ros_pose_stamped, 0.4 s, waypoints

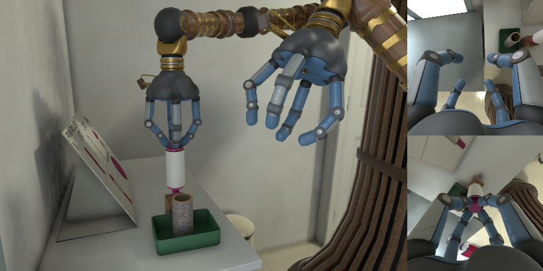R 745 258 220, 0 0 -100, -99 -17 0, 24, tips 0 -22 178, 22 0 177, 0 22 178, -22 0 178. L 544 481 301, 43 22 -88, 78 -57 24, 78, tips 0 49 179, 48 0 179, 0 -49 178, -49 0 179. Camera 698 944 394, -4 -97 -23, -100 4 0
right_pose: {position: {x: 0.7446, y: 0.2578, z: 0.2199}, orientation: {x: 0.765, y: -0.644, z: 0.001, w: 0.002}}
right_gripper: {position: 0.0237}
right_thumb: {thumb_x: 0.0000, thumb_y: -0.0218, thumb_z: 0.1777}
right_index: {index_x: 0.0218, index_y: -0.0005, index_z: 0.1775}
right_middle: {middle_x: 0.0000, middle_y: 0.0215, middle_z: 0.1780}
right_ring: {ring_x: -0.0217, ring_y: 0.0002, ring_z: 0.1776}
left_pose: {position: {x: 0.5439, y: 0.4815, z: 0.3010}, orientation: {x: 0.851, y: 0.463, z: 0.249, w: 0.006}}
left_gripper: {position: 0.0781}
left_thumb: {thumb_x: 0.0000, thumb_y: 0.0488, thumb_z: 0.1789}
left_index: {index_x: 0.0484, index_y: -0.0005, index_z: 0.1786}
left_middle: {middle_x: 0.0003, middle_y: -0.0489, middle_z: 0.1785}
left_ring: {ring_x: -0.0486, ring_y: -0.0001, ring_z: 0.1790}

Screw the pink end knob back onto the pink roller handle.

right_pose: {position: {x: 0.7438, y: 0.2585, z: 0.2228}, orientation: {x: 0.836, y: -0.549, z: 0.003, w: 0.001}}
right_gripper: {position: 0.0288}
right_thumb: {thumb_x: 0.0000, thumb_y: -0.0246, thumb_z: 0.1771}
right_index: {index_x: 0.0249, index_y: -0.0004, index_z: 0.1769}
right_middle: {middle_x: 0.0000, middle_y: 0.0247, middle_z: 0.1776}
right_ring: {ring_x: -0.0245, ring_y: 0.0002, ring_z: 0.1772}
left_pose: {position: {x: 0.5435, y: 0.4820, z: 0.3010}, orientation: {x: 0.851, y: 0.463, z: 0.249, w: 0.007}}
left_gripper: {position: 0.0774}
left_thumb: {thumb_x: 0.0000, thumb_y: 0.0489, thumb_z: 0.1789}
left_index: {index_x: 0.0491, index_y: -0.0005, index_z: 0.1786}
left_middle: {middle_x: 0.0003, middle_y: -0.0491, middle_z: 0.1784}
left_ring: {ring_x: -0.0487, ring_y: -0.0002, ring_z: 0.1790}
